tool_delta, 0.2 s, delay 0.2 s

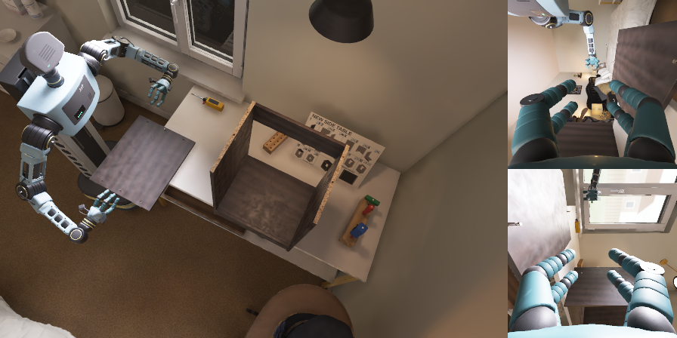R -549 1536 510, 51 0 86, 0 -100 0, 45, tips 19 -31 131, 19 30 131, -19 31 131, -19 -31 131. L -419 1537 1067, -35 0 -94, 0 100 0, 45, tips 19 31 131, 19 -30 131, -19 -30 131, -19 31 131. Base. Camera 2448, 7 91 40, 100 -8 0

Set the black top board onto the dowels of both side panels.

R500456500500500500499t500500501i500500500m500500500r500500500 L500544500500500500501i500500500m500500500 B500500500
